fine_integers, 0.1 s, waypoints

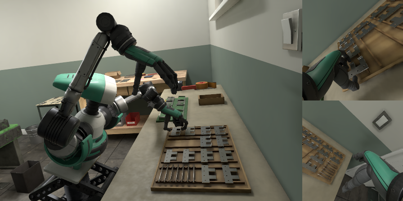R 554 -350 1174, -1 0 -100, 100 0 -1, 96, tips 15 -12 123, 21 106 124, 4 106 125, -13 107 122, -28 104 102. L 554 55 869, 4 0 -100, -100 0 -4, 32, tips 15 -14 109, 15 -79 110, 6 -43 74, -10 -40 66, -22 -39 60. Base. Camera 685 -961 1304, -22 94 -25, 97 20 -13
55419,-35023,117392,-22151,-22164,81,9600,1495,-1203,12307,2111,10563,12424,395,10632,12533,-1254,10667,12163,-2814,10435,10223,55442,5509,86922,-22064,21994,-453,3249,1514,-1385,10867,1541,-7947,10960,628,-4321,7393,-988,-4021,6609,-2162,-3898,5956,0,0,0

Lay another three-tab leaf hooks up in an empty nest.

55324,-34961,117405,-22215,-22205,-11,9600,1492,-1200,12307,2112,10562,12425,393,10631,12533,-1256,10666,12164,-2815,10434,10224,55442,5509,86322,-22070,21989,-468,3284,1504,-1380,10871,1529,-7945,10963,629,-4365,7351,-989,-4020,6580,-2105,-3972,5880,-23,-8,6
